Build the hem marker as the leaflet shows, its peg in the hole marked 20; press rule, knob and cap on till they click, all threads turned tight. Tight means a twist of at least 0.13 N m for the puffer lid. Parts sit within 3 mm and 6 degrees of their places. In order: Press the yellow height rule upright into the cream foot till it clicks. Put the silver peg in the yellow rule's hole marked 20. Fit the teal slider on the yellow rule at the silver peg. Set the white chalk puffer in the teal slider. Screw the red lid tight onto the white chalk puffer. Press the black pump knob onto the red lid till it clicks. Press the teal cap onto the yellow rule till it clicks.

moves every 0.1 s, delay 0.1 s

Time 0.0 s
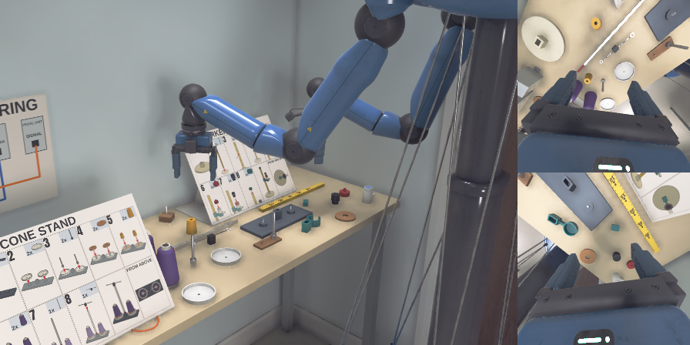C521 R549656698497600499474500596094e623621673 L459647628499600501599501486094e531613601

hold
R502498500500501502500 L500499504
R504495501499501506500 L499499511499502501492
R508491502498503512500 L498498523497504501500
R513486503497505518500 L497496536496505502493
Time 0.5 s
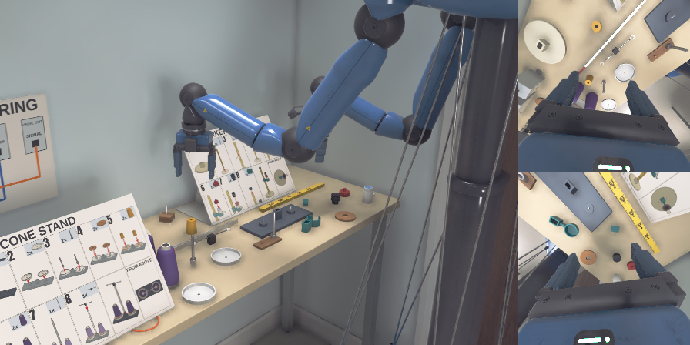C521 R552653699484599497477499597094e628622672 L458646635499600498598501482080e529611604

R517482503497505522500 L501496544496506503500
R518480504497505524500 L507497545495506503494
R518479504497506525500 L515497543495507503500
R518477503496506526500 L523498540495507502493
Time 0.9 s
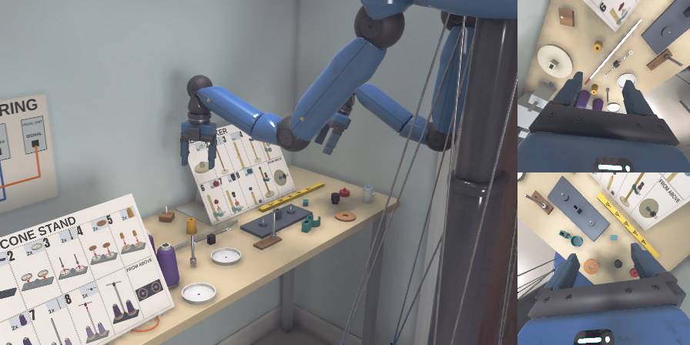C521 R559645701453588495485498599094e648625663 L461645653494599491596503473073e529607615

R518477503496506525500 L528499538496507502500
R517479503497506523500 L531500538496507503494
R513483503498505518500 L532500538495506503500
R509488503499503513500 L532500538495507502493
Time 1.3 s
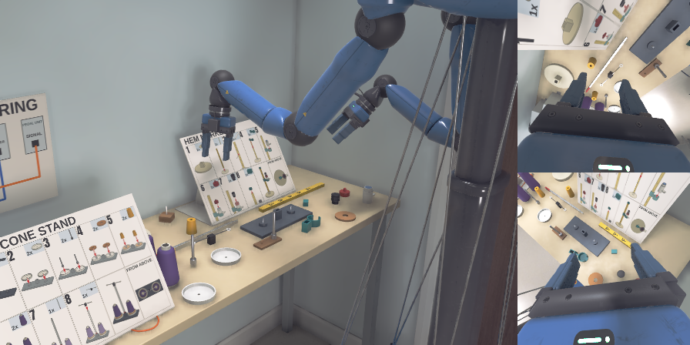C521 R566635702425566496495500600094e660622649 L476645672488598483592504462054e535606624

R505494502499502508500 L531500539495507502500
R501498501 L531500539495507502494
L531499538495507502500
L531499538495507502497
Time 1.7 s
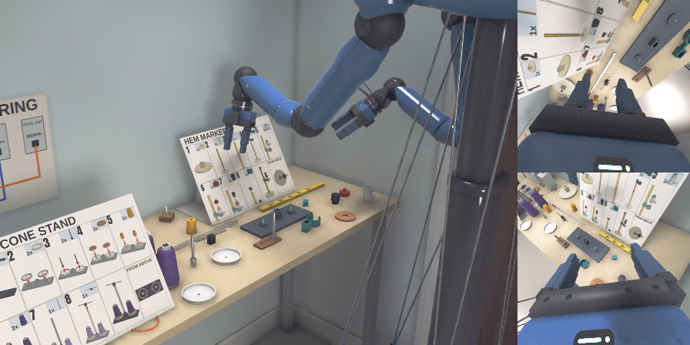C521 R567634702422562497496500600094e662621645 L488645687484596478588504453047e540603635

L532499538496507503500
L532499538496507503500
L532499538495507502500
L532498538495506502500
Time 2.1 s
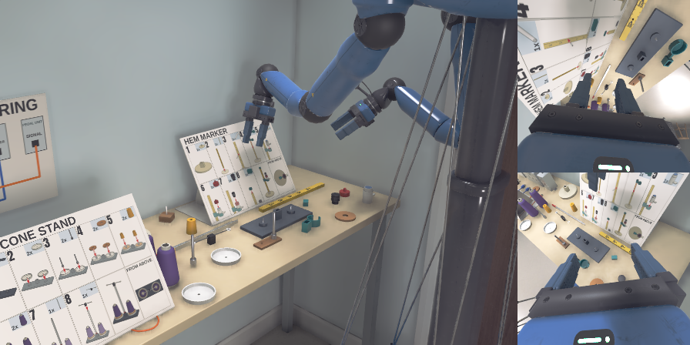C521 R567634702422562497496500600094e662621645 L504645707477593471582503442044e546594648

L534499532496506502500
L538499525496507502500
L541499515496507502500
L543498506496507502500
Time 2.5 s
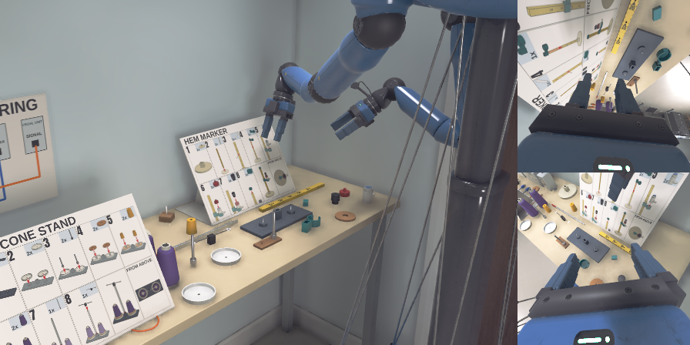C521 R567634703422562497496500600094e662621645 L518645716471590468576501435044e555585658

L536499501496505502500
L525499500497503502500
L513500500
L504501500
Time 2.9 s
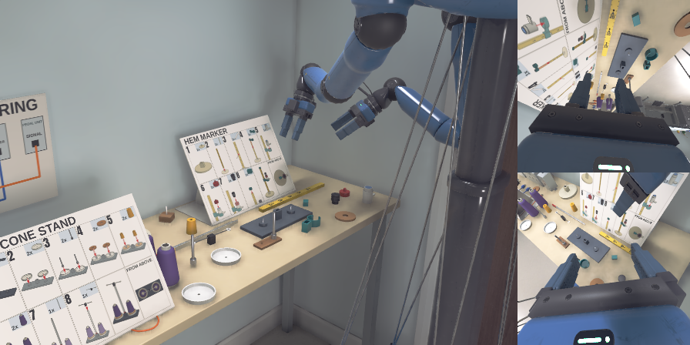C521 R567634702422562497496500600094e662621645 L530644717467588466572501431044e562586658

hold
hold
hold
hold
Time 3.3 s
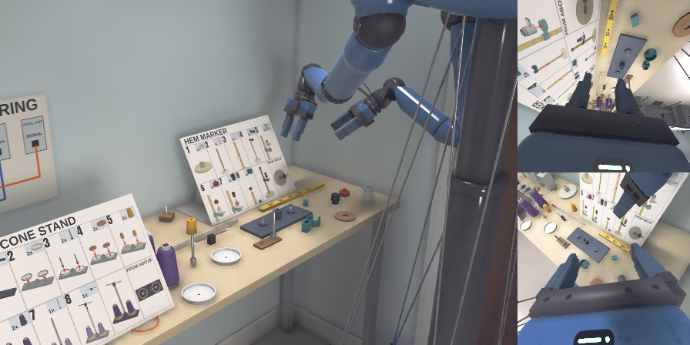C521 R567634702422562497496500600094e662621645 L530644717467588466572500431044e562586658

hold
hold
R500502500 L500501500
R500506500e500506500 L500506500e500507499
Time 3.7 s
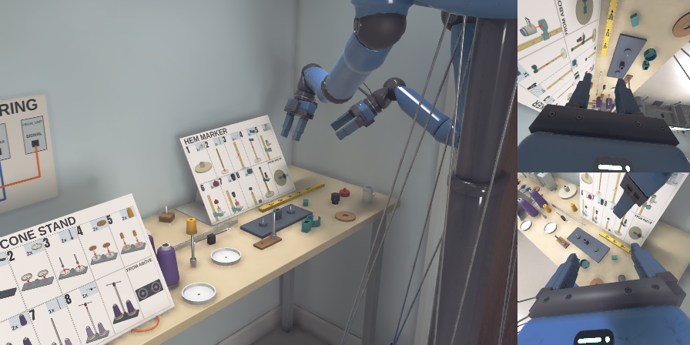C521 R567634702422562497496500600094e662621645 L530645717467588466573500431044e562586658

R500512500e500514500 L500512500e500514499
R500517500e500519500 L500518500e500520500
R500522500e500520500 L500522500e500521500
R500527500e501520498 L500527500e500520500
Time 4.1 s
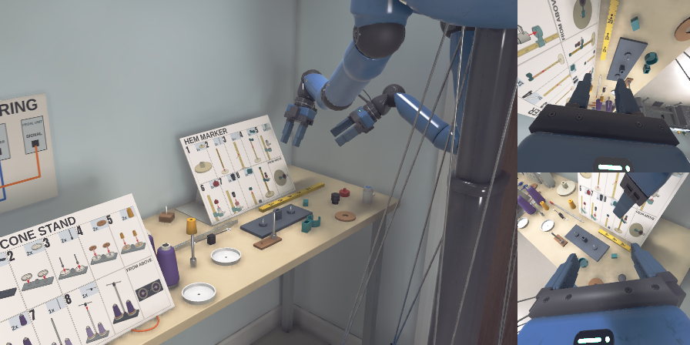C521 R567642702422562497496500600094e662629645 L530653717467588466572500431044e562594658

R500524500e501520499 L500524500e500520500
R500520499e500520500 L500520500e500521500
R500519499e500520500 L500519500e500521499
R501520499e500520500 L500520500e500521500
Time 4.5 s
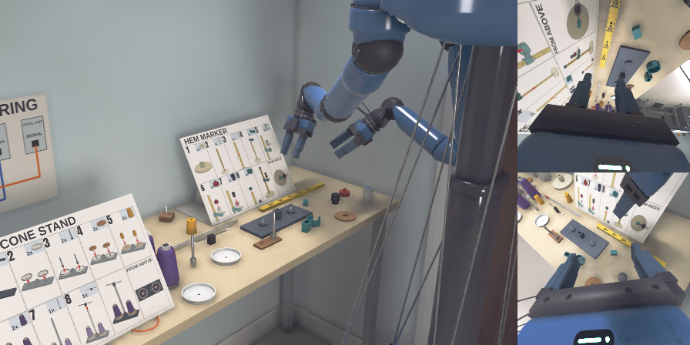C521 R567653702422562497496500600094e662638645 L530664717467588466572500431044e562603658

R501521500e500521500 L500521500e500521500
R500521500e500521500 L500521500e500522500
R500520500e499521501 L500520500e500522499
R500520500e499521501 L500520500e500521499
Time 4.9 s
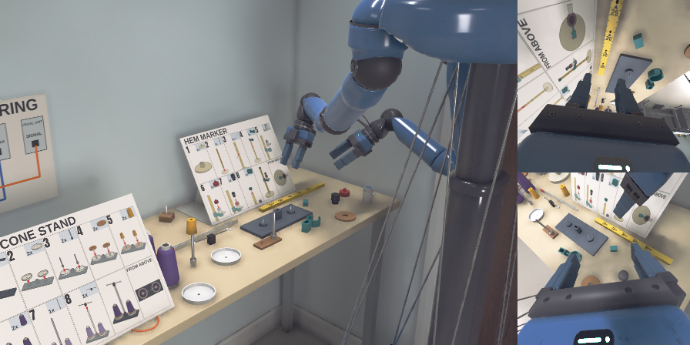C521 R567662702422562497496500600094e662647645 L530672717467588466572500431044e562612658

R500521500e500521500 L500521500e500521500
R500521500e500521500 L500521500e500521500
R500521500e500521500 L500520500e500522499
R500518500e499521501 L500517500e500522499
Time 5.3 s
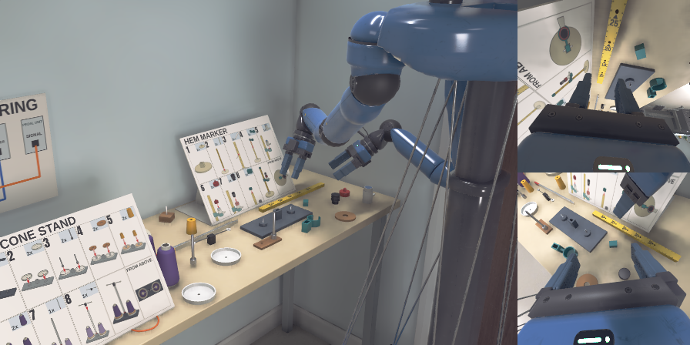C521 R567672702422562497496500600094e662657645 L530683717467588466572500431044e562622658

R500512500e499520502 L500513500e500521499
R500506500e499512501 L500507500e500513499
hold
hold
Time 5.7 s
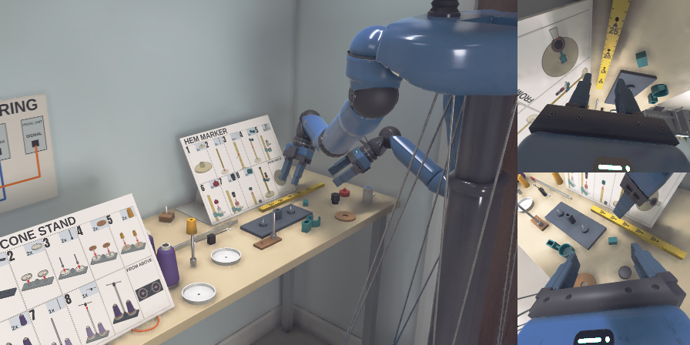C521 R567675702422562497496500600094e662663645 L530685717467588466572500431044e562628658

R500501499
hold
hold
L500506499500501500497
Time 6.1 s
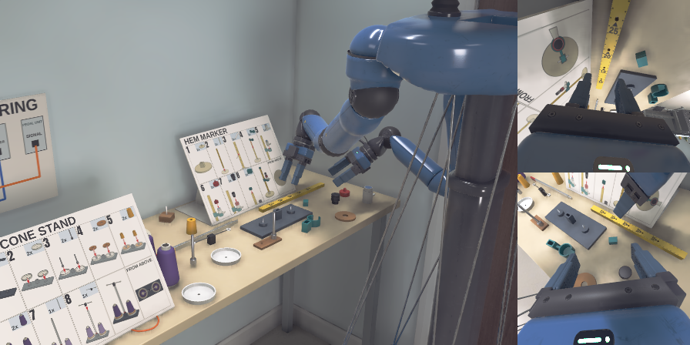C521 R567675702422562497496500600094e662662645 L530685717467588466572500431044e562627658

L499513498500501500494
L497521497
L496526496500500499500
L497525496
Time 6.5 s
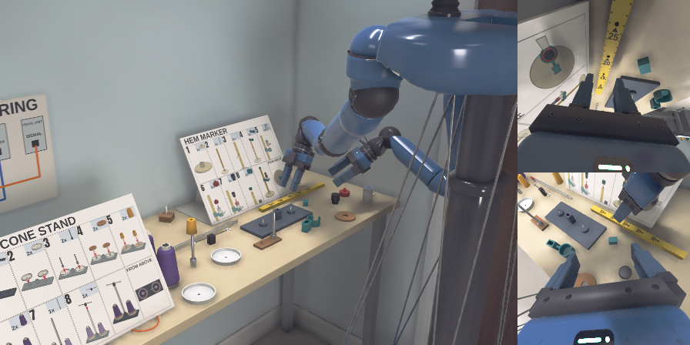C521 R567675702422562497496500600094e662662645 L529694716467588466572500431038e561627658

L497521497
L498514499
L500506500
L500502500
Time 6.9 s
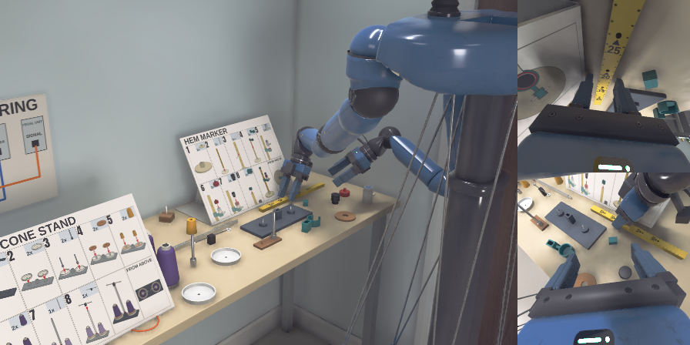C521 R567675702422562497496500600094e662662645 L528700715468588466572499431038e560625660

hold
L500500500
L500500500500500500462
hold
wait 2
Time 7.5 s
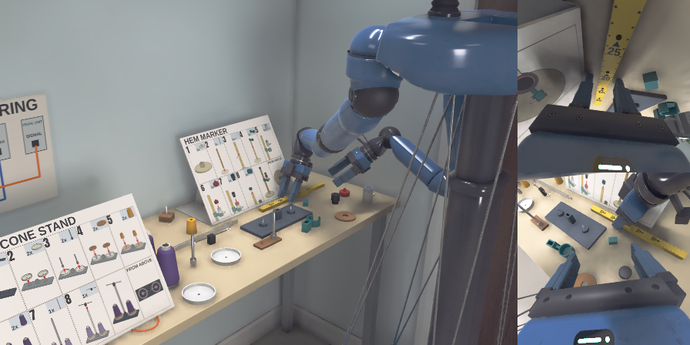C521 R567675702422562497496500600094e662662645 L528701715468588466572500430038e560625660

hold
hold
hold
hold
L500496500
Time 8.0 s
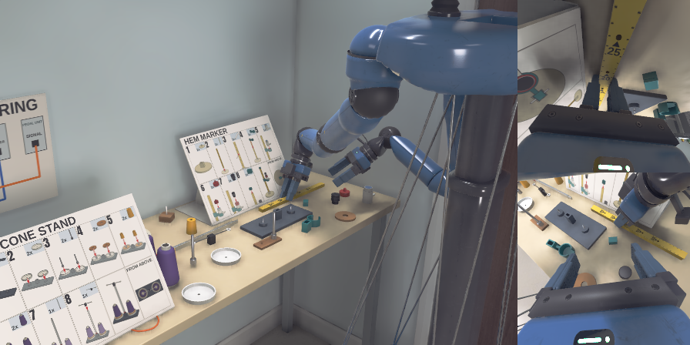C521 R567675702422562497496500600094e662662645 L528701715468588466572500430019e560625660

L500492499
L497486498502499500500
L493479496504498500500
L485477490506495500500
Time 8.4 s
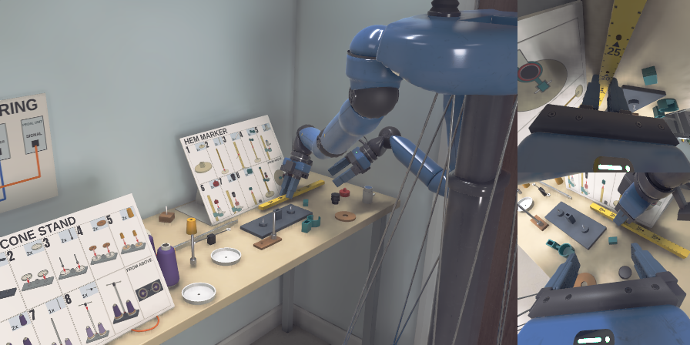C521 R567675702422562497496500600094e662662645 L527696715468589468573501431019e560632655

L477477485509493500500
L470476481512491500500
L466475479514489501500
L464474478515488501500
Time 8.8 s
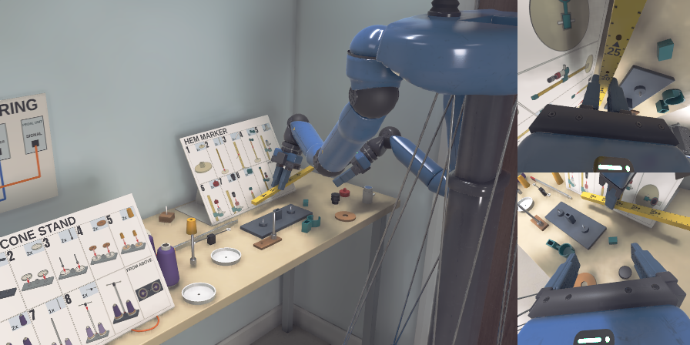C521 R567675702422562497496500600094e662662645 L517685708471593479580512441019e555643642

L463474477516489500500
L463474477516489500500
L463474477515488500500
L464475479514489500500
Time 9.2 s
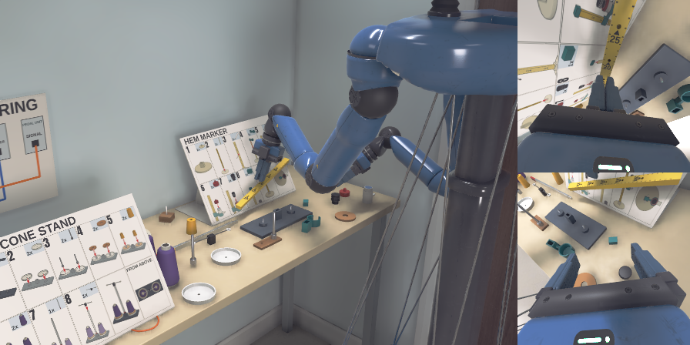C521 R567675702422562497496500600094e662662645 L501674697473596498589524460000e548649632

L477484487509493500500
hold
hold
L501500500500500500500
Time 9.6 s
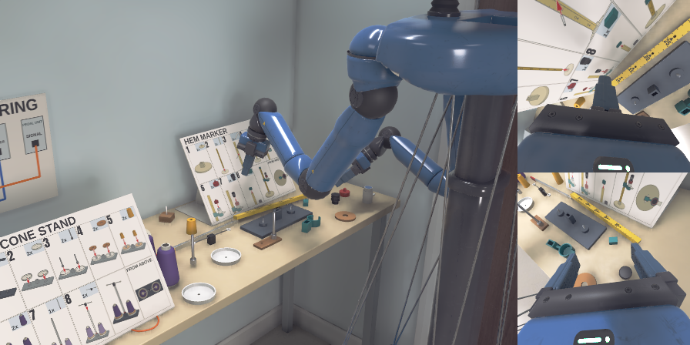C521 R567675702422562497496500600094e662662645 L493668693473596506591528471000e546650629

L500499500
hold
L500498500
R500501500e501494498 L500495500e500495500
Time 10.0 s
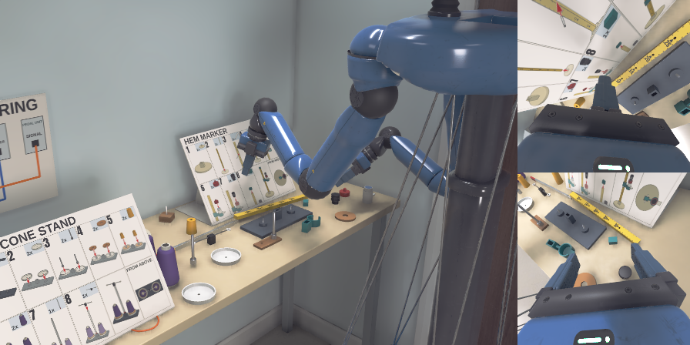C521 R567675702422562497496500600094e662662645 L493668692473596506592528471000e546649629

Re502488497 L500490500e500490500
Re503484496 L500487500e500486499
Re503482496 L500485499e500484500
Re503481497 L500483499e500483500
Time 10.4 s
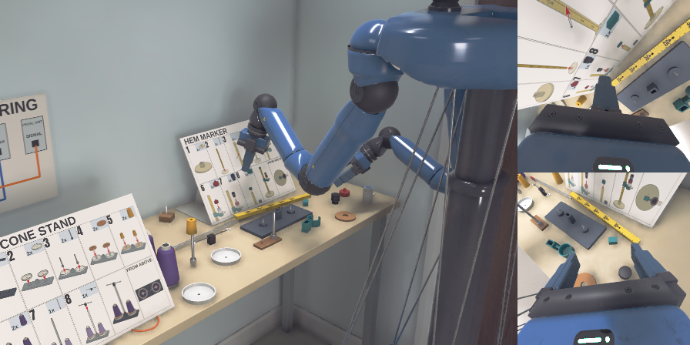C521 R567675702422562497496500600094e663656644 L493663693473596506592528471000e546644629

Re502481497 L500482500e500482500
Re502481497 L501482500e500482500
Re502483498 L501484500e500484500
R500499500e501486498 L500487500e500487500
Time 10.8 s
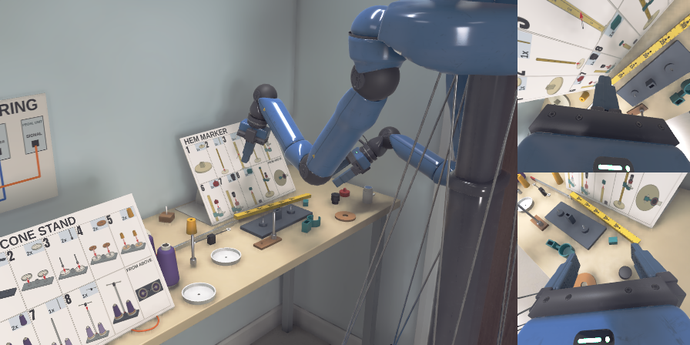C521 R567675702422562497496500600094e664648643 L493655692473596506592528471000e546636629

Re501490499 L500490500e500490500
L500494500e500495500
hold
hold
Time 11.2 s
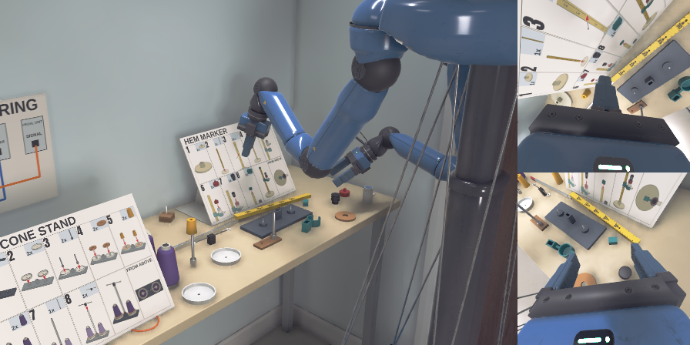C521 R567675702422562497496500600094e664645643 L493652692473596506592528471000e546633629

hold
L502504499497502501510
L505510499493504502518
L510518498487507504500
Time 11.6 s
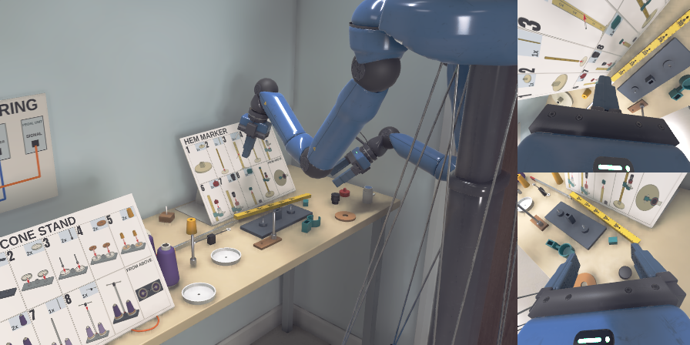C521 R567675702422562497496500600094e664645643 L494654692471596502590528467000e547633629

L513525497482510505533
L515529497479511505500
L515530498477512506518
L515530498477512506500
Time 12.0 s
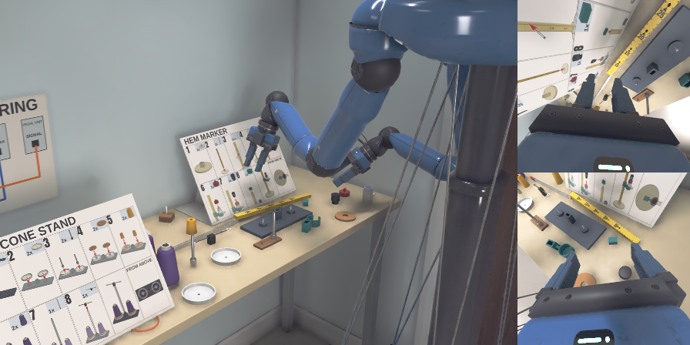C521 R567675702422562497496500600094e664645643 L501668691461589475579518442043e552633633

L515530498478512506500
L515528498479512506500
L513525498480511505500
L510519499486508504500
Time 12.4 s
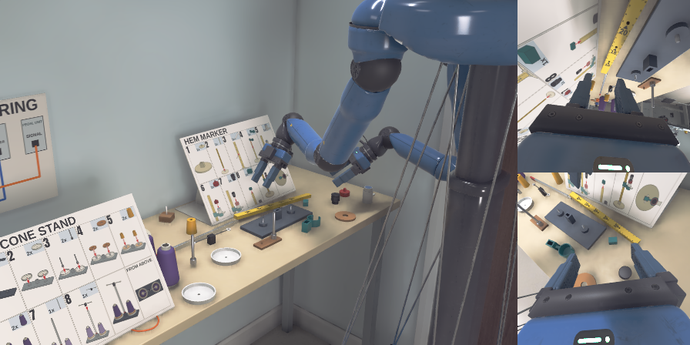C521 R567675702422562497496500600094e664645643 L506679690450575458568504427043e558630639

L506511500492505502500
L503505500496502501500
hold
hold
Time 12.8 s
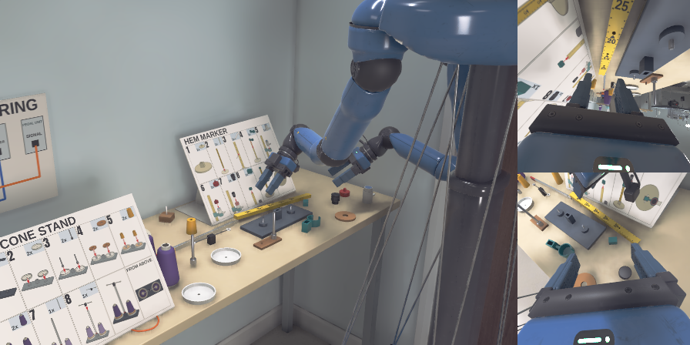C521 R567675702422562497496500600094e664645643 L508683690446570454565500424043e559629641

hold
hold
L499505498
L498512497500500500496
L495521496
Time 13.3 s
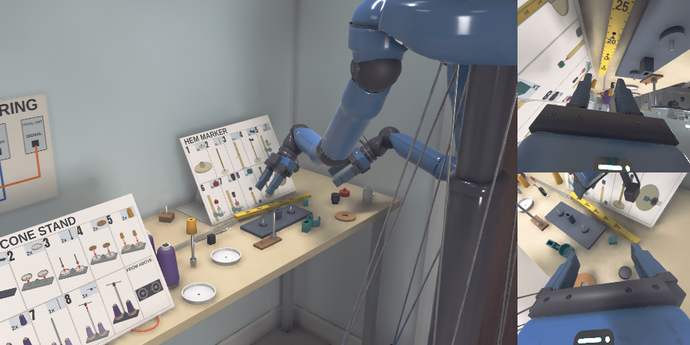C521 R567675702422562497496500600094e664645643 L508685690446571454565500424043e559629641

L494526495
L495525495
L496520496
L497513497
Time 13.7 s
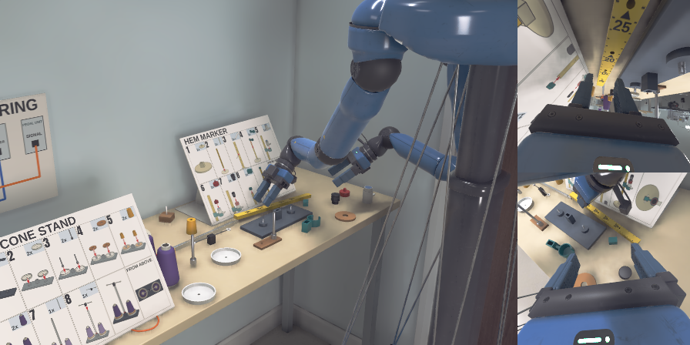C521 R567675702422562497496500600094e664645643 L505696688446570454565500424039e557627642

L498507498
hold
hold
L500500500500500500461
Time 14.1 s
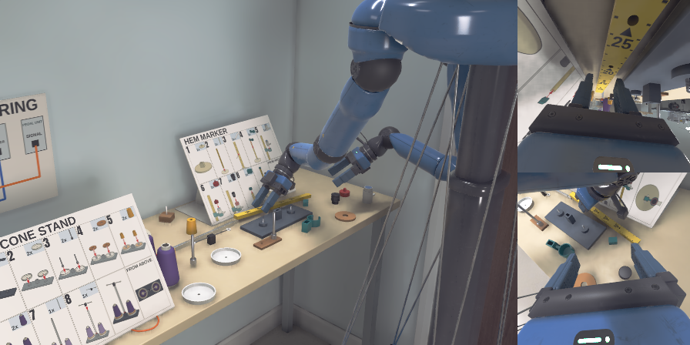C521 R567675702422562497496500600094e664645643 L505698687446571454565500424039e557627643

hold
L500499501
hold
hold
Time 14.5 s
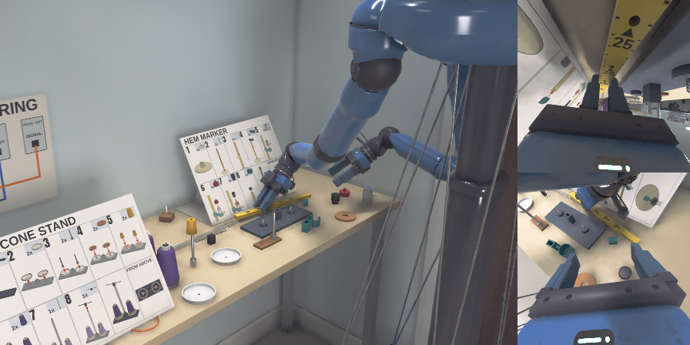C521 R567675702422562497496500600094e664645643 L505698687446571454565500424019e557627643

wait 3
L500497500
L500492499
L497485498502499500500
L492479496505497500500
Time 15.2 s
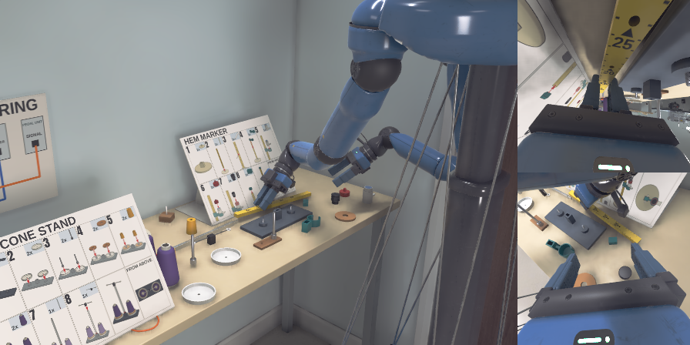C521 R567675702422562497496500600094e664645643 L504694687446571455565501424019e557629640

L484476490509493499500
L476475486513490499500
L471476484516488499500
L468476483518487500500
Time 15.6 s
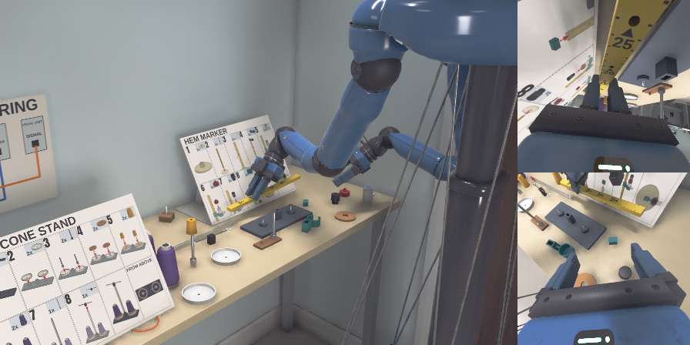C521 R567675702422562497496500600094e664645643 L494683682453580463575514435019e554635630

L467476482518487500500
L467476483518487499500
L467476483519486499500
L467475484519486499500
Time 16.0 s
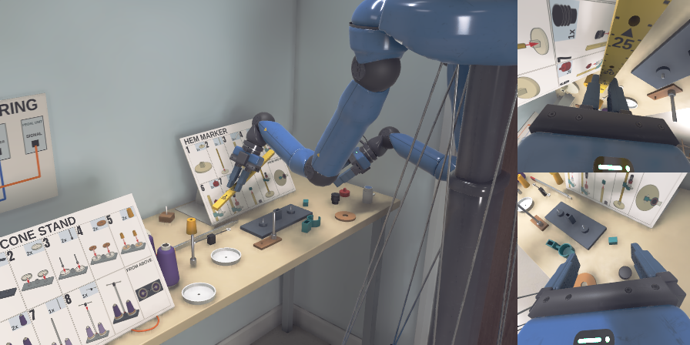C521 R567675702422562497496500600094e664645643 L478671673461590481588530462019e547637622

L467475484518486499500
L466475483518487500500
L466475483519487500500
L466476484519486499500
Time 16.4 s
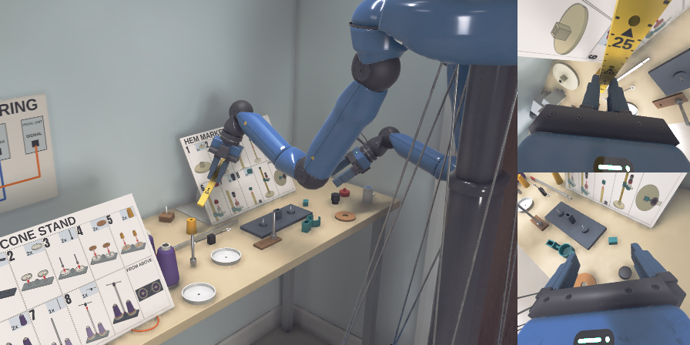C521 R567675702422562497496500600094e664645643 L463660665464593500593536491019e540637617

L464480483518486499500
L463486482518487500500
L461492481519487500500
L460495480519487500500
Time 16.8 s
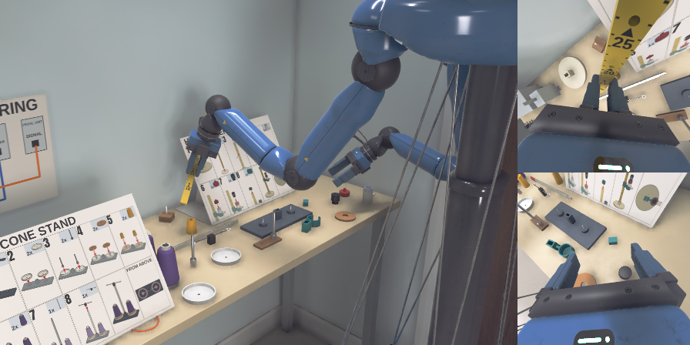C521 R567675702422562497496500600094e664645643 L446655657463591519592533521019e532635610

L459497480519487499500
L459499480519487499500
L459499479519486500500
L459498479519486500500
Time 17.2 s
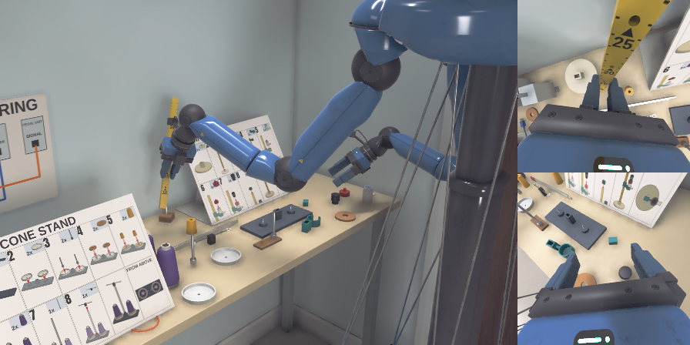C521 R567675702422562497496500600094e664645643 L430654649459584534586524545019e524633603

L459497479519487500500
L459497479519487500500
L462499481517488500500
L468500484514490500500
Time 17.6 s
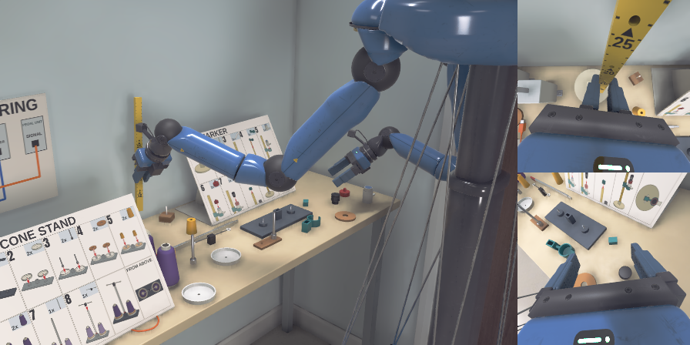C521 R567675702422562497496500600094e664645643 L412654639451573548575507566019e517629596

L479500489509493500500
L489500495505496500500
L496501498502498500500
hold
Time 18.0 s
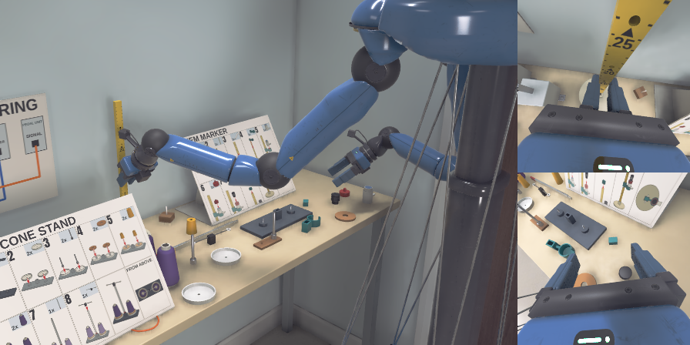C521 R567675702422562497496500600094e664645643 L405654636447568551570500572019e514627594

hold
hold
hold
L501504501
L501508501
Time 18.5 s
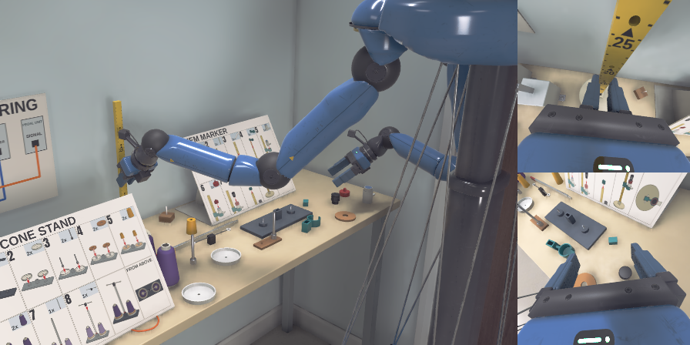C521 R567675702422562497496500600094e664645643 L406655636447568551570501572019e515628594

L501513501
L500518501
L500519501500500499500
L500516501
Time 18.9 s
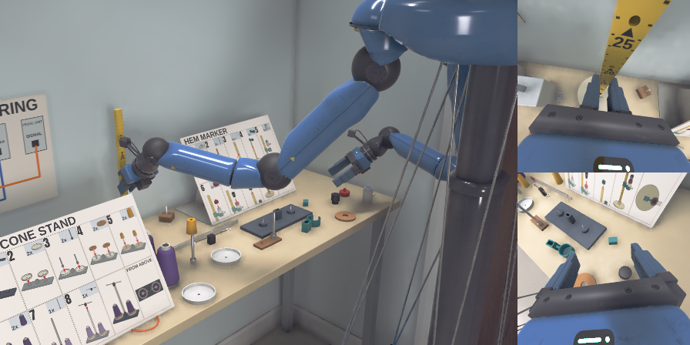C521 R567675702422562497496500600094e664645643 L406663636448569551570500571019e515628594

L501510500
L501506500
hold
hold
